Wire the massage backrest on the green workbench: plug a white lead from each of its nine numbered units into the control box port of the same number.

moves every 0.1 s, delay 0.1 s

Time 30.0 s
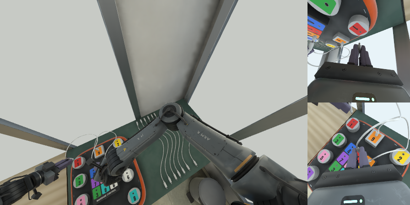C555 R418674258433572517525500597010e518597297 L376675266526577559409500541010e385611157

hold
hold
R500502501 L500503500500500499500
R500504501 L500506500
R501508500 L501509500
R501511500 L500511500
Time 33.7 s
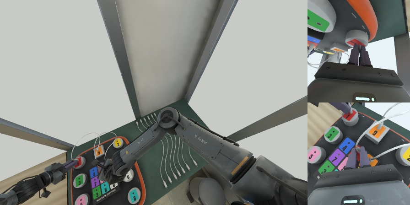C555 R418686259433572517525500597019e517601295 L376687265527577558409500541019e387616160

R501500500 L500500499
R504496499 L499496497
R508491498 L497491494
R512483497 L495483490
R514477496 L493474487
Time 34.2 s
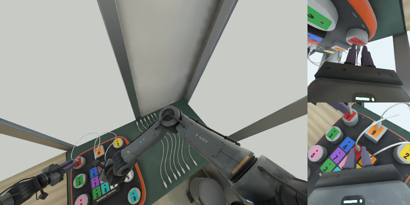C555 R421682258433572518525500597019e520600297 L375683263527577558409500541019e386613157

R513471496 L493469488
R512469497 L493467492
R510471499499500500500e507488509 L495469498
R509474501498500500507 L496472502501501501506
R512476502496500501500 L498474508502503504500
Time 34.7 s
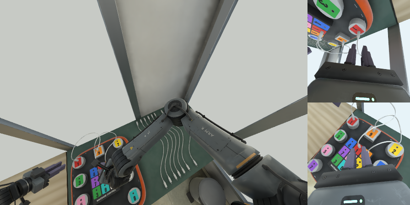C555 R427667257432572517525501597019e524595302 L372668259527577559409500541019e383605152

R516478503493500501500 L501477511503505506500
R521484505490500501500 L505483518505507508500
R525490506487500502500 L508489522506508510500
R529496506484499501500 L514495527506510513500
R532500505481499500500 L519499530507512517500
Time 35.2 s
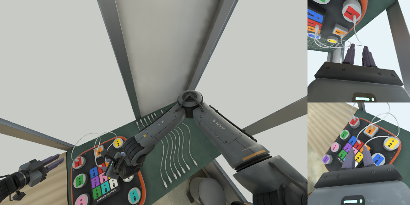C555 R440658259431572501524522595026e543592311 L374658270521576562418480553025e382604156

R535501504478500498500 L525500535507514520500
R539500503476499496500 L529500537507515522500
R540499501475499494500 L532500538507515524500
R541500499475499491500e542494502 L535500537507515525500
R540501496475499487500 L539500535505516526500
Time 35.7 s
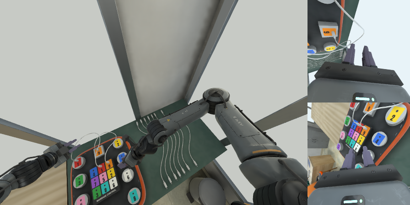C555 R461658260438571468528558576026e570592315 L391658290508573568452443567025e384613169

R538501495477499484500 L542500534504516527500
R536500494479499482500 L544500531503516527500
R537500492481499480500 L547500528501515527500
R537501490483499477500 L550500527500515528500
R537501488486499476500 L552500526499515528500
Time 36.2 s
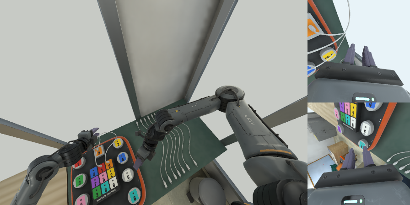C555 R480658257460571442547570553026e578590315 L413658305493571570502430571025e389620183

R537501484489499474500 L552500524497514528500
R538501481491499473500e486492503 L553500523495514528500
R539501479494498473500 L553500523494514528500
R538500477497498473500 L553500522493514527500
R535502476500499474500 L550501519492513526500
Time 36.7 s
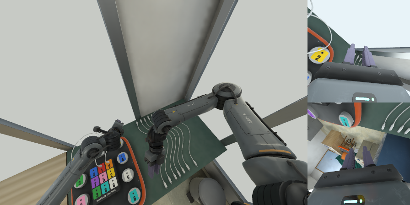C555 R501658247496570429577548543026e574586316 L442658318475568569555451568025e400623210

R532505476503498476500 L545504517492511523500
R528514477504498479500 L539515515492510520500
R523524478504499482500 L532526514493509517500
R518535480504499486500 L524537512494507514500
R515542483504499490500 L517545511494505511500
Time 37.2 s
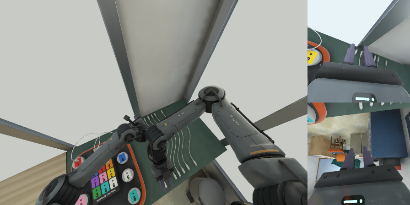C555 R516666235526569433588511546026e561591315 L464666328462565566580488559025e419619234

R511546487504500493500e481524490 L510549509495503507500
R507546490503500495500 L504549508497503504500
R503544494 L499546506499502502500
R502539496 L498542503
R501529498 L500531501
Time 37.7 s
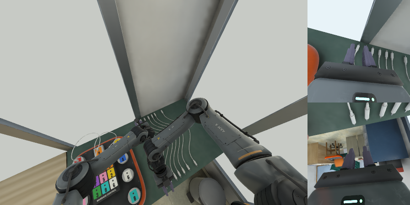C555 R521690229534569436588500547026e551604309 L467692332457564564583500555025e432615244

R501518500 L501519500
R499508501 L500509499
hold
hold
R500500500
R500501501 L500501501
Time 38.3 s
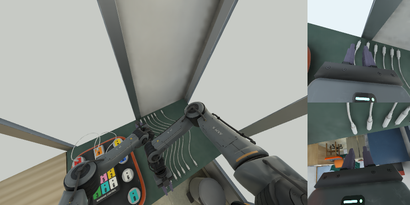C555 R521697229534570436588500547026e550609307 L467699332458564564584500555025e436616244

R498503503 L498503504500503500500
R496507507 L496506507500507500500
R493513511 L492511511500510500500
R492518513 L491515514500513500500
R493520511 L493516512500512500500
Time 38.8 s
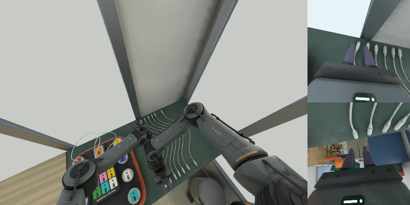C555 R519700232534570436588500547026e549610306 L465702335464564568588500547025e435614245

R495519508 L495515509500509500500
R498515505 L498512504
R500510502501500499500 L499508501
R500505500 L500504500
R500502500500500500500
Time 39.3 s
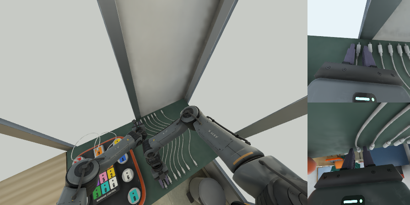C555 R517709235534569437588500547026e545613304 L463709339473564572594500535025e437614246

hold
R500501500500500500474 L500502500500501500474
hold
hold
R501501500501500500500
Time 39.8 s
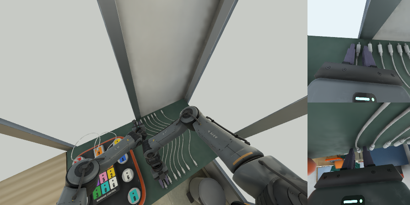C555 R517709235534569436588500547020e545613303 L463709339474564572594500534025e437614246

hold
hold
hold
hold
R502495500 L500495500
R502486501 L500486500
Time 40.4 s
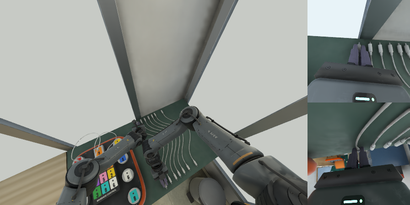C555 R517709235534569436588500547010e545613303 L463709339474564572594500534010e437614246

R499471502 L500471499
R496459504 L500459497500499499500
R494450505499500502500e509472515 L496450496500498498500
R491446507497500504500e512468516 L492446493501498496500
R487444509496500507500 L486444489502497492500
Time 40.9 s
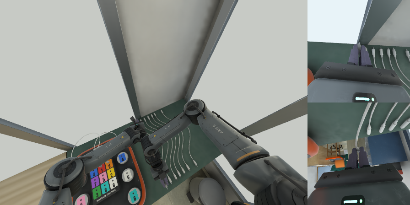C555 R515689237532570436588502547010e550600311 L462689337474565572593498536010e421603245

R481445510495501510500 L479444486503495488500
R476449510495501513500 L471448483503493485500
R473454511495501516500 L465454481503492482500e452486464
R468467510495501520500 L458467477503491478500
R464480509497501524500 L453480474503489475500
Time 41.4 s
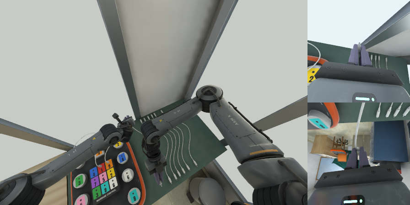C555 R503661243514571431585527545010e561588316 L448661328484566573585471545010e395596227

R462491506499501527500 L450492469501488472500
R461498504502501528500 L450498467500487471500
R461501502506501528500 L451500466499486471500
R461500501509501528500e507507498 L452500464498486471500e479492441
R462500497512501526500e502507498 L454500463496486471500e484488445
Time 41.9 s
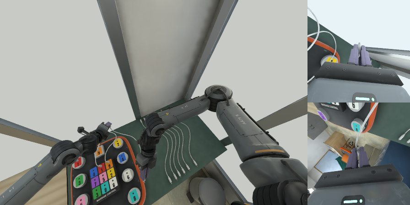C555 R482658246477571434562563547010e568591315 L421658311502569572545435561010e378594194

R463501494515501525500e496510497 L455500462494486471500e489487450
R463501491517501523500e489512497 L456501460492486472500
R464501489519502521500e482512496 L459500458491485473500
R463500487522501518500 L462500455490485474500
R462501486524501515500 L465500453489485475500
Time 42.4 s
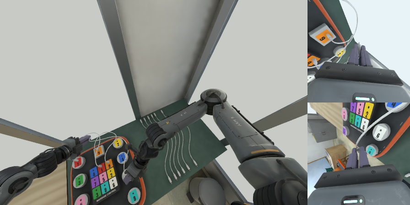C555 R462658241445572457534566567010e559596314 L397658289521572566489435575010e375587168

R460501485526501513500 L470501450487485476500
R459501485527501510500 L475500449486485477500
R459501485526501506500 L482501450486485478500
R461502486525501504500 L487502453486486481500
R465506487522500501500 L493506459487488484500
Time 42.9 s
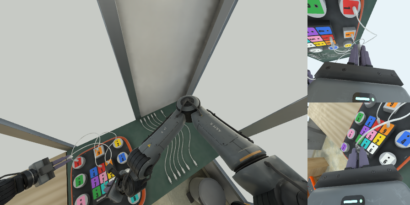C555 R442659234432572489524537590010e533598306 L384658264534575557447465578010e376581154

R468510489519500499500 L499511465488489487500
R471514492516501499500 L504516471490491489500
R475517495512501499500 L507519477492493492500
R480519499509500498500 L509521484494495494500
R485518502506500498500e490507486 L510521491496497496500
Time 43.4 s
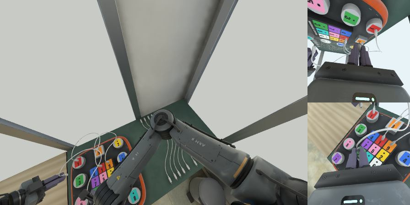C555 R424666229432572515525504597010e506598286 L384666245542577548427497569010e379578147

R490517503e500513494 L508520495
R494516502e505514498 L506518497
R498512501e506512500 L504513499
R499507501e505508501 L501508500
R500504501e503505501
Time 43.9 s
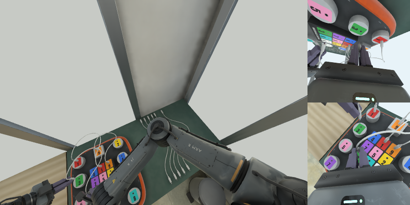C555 R420673230433572517525500597010e507603283 L388675242544577547426500567010e378580148

hold
hold
hold
R500501500 L500502500
R500503500 L500505500
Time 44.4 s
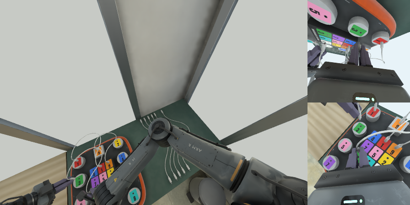C555 R420674230433572517525500597010e508604284 L388676242543577547426500568010e378581148

R500507500 L500509500
R500510500501500501500 L500512500
R500512500e501503499 L500513500500499500500
R500513501500500500500e503506499 L500513500
R501512501e504507499 L500512500
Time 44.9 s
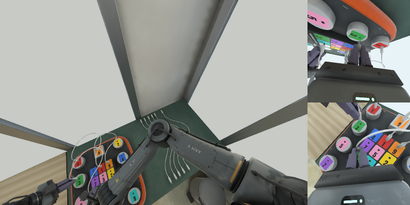C555 R420679230432572518525499597010e507605283 L388681242543577548426500567010e378583150

R501510500e504508499 L500510500
R501509499 L500508499
R501508499 L500507499
R501506499 L500506499
R501507500e504506500 L501507499
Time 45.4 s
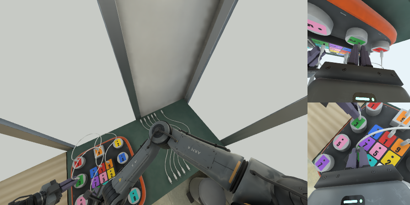C555 R420684230432571518525499597010e509608282 L388686242544576548426500567010e378585152

L501506499
hold
hold
R503509499 L501508498
R504512499 L501512498
R504514499e502506499 L502513497
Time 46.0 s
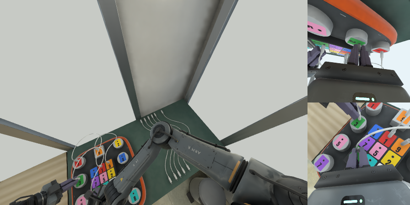C555 R420685230432571518525500597010e510610282 L388687242544576548426500567010e378586152

R505515499e504509498 L502513496
R506515499e505511498 L502515496
R507516499e505511498 L502517495
R507517500e504510498
hold
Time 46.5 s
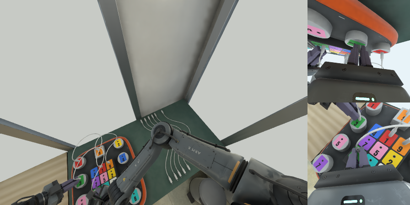C555 R420686230430569519526500597010e511611282 L388688242546574549426500568010e378587152

hold
hold
R504509500 L502509497
R502504500 L501504499
R500501500 L500501500
R499499500 L500499501
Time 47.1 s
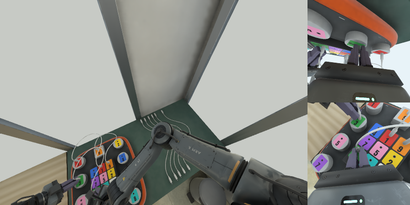C555 R420686230431570518525500597010e511612282 L388688242544575549426500567010e378586152

R499498500
hold
hold
R499499500500500500510 L500499501500500500510
R499499500500500501509 L500500500501500500509
hold
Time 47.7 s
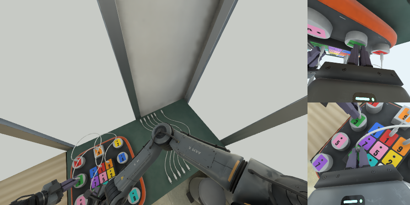C555 R420686230433572518525499597010e511613282 L388688242543577547426500567010e378586152

hold
hold
R502501500 L500500499
R505497499 L497496497
R508492498 L494491495
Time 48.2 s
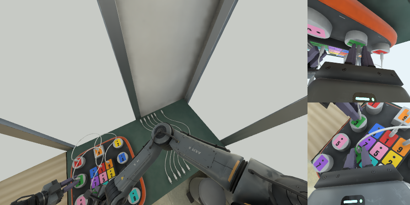C555 R420685230432572518525500597019e512612282 L388687242543576548426500567019e378586151

R512484497 L492482492
R515477496 L491475490
R515472496 L489469491
R512469496 L490467494
R510471498499500500500 L492468499500501500500
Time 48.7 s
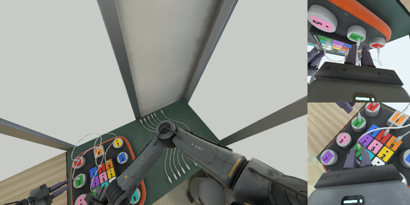C555 R426675228432572517525500597019e516615285 L383677238543577548426499567019e379580146

R510474501498500500507 L495472504501502501507
R514476505496500500500 L498474511503503502500
R518478507494500501500 L500476516504504504500
R522484509491500502500 L503483523506505507500
R526490512488500502500 L507490529508507509500
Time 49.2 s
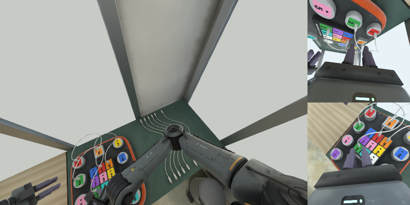C555 R435660230431572511524508597026e529624287 L381660243541576550429492570026e379576144

R531496515484500501500e550501526 L513495536510508511500
R534499517481500500500 L518498541512510514500
R537500517478499498500 L524500546513511517500
R540500517475499496500 L529501549513512519500e493512528
R542500516474499493500 L532500550513513521500
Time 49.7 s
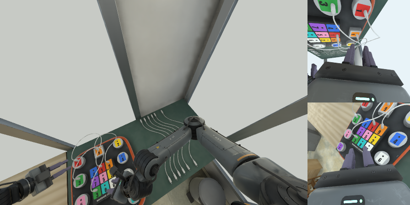C555 R453658238432572486524540588026e560624299 L390658265531575559449461577026e376582155

R542500514475499490500 L534499551513513524500
R541501512476499487500 L538501548511513525500
R541501511477499485500 L541500546509513525500
R539501509479499482500 L544500543508512526500
R538501508481499479500 L547500540507512527500
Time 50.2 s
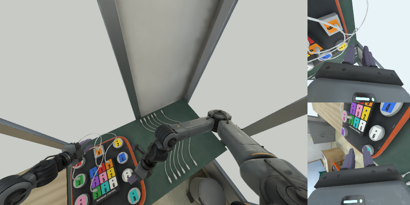C555 R476658246448571452537569563026e582616304 L411658291514572568494432573026e376592178

R538500506483499477500 L548500538505512527500e512516559
R539501504485499476500 L550499538503512528500e517512565
R539501501488499475500e496477512 L552500537502512528500e525510570
R540501498491499473500e492468517 L553500535501511528500e534508572
R541500495495499472500e487465517 L552500534499511529500e544505573
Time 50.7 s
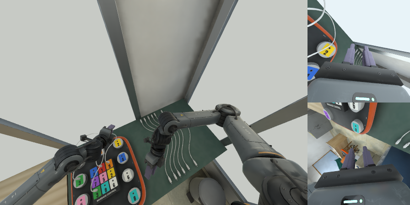C555 R498658247480570432566561544026e583605309 L438658312494569572546438563026e387599214

R541501492498498472500e484467515 L553500533497511528500e554504570
R538502490500498474500e481471512 L550501529495510526500e560505562
R534505488502499476500e479477509 L545505526494508524500
R530514487503499479500e476484506 L538515523494507521500
R525525487504499483500e474494503 L532526520494507518500
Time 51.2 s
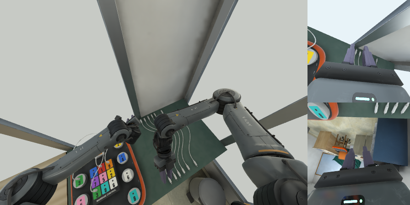C555 R517659243513570430585528544026e575593315 L463659328475566571578471555026e412600241

R520535487505499487500e476508499 L523538516495505514500
R516542488505499489500e478520495 L516546514496504511500
R511546489503499492500e481526492 L509549511497503508500
R507546492502499495500 L503549509498502505500
R504544495502500498500 L499548506
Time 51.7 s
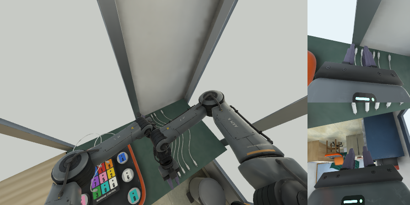C555 R528681236533569436588501547026e561601312 L474682337463564568587499549026e441604252

R502539496 L498544503
R501528498 L499532501
R500518500 L500521500
R499508501 L499510500
hold
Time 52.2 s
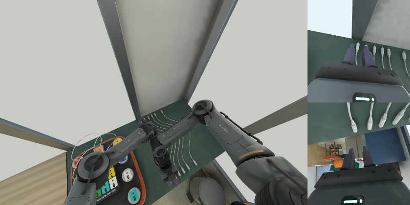C555 R529697235534570437588500547026e559608309 L474699339463564567588500548026e448610251

R500500500
hold
hold
L501500500e495507496
Le490514491
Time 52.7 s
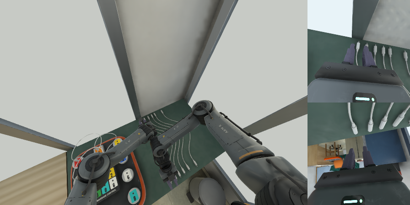C555 R529697235534570437588500547026e559608309 L474699339463564567588499548026e447611250

Le488517488
Le490517488
Le492517488
L500500500500501500500e494518488
Le495516488
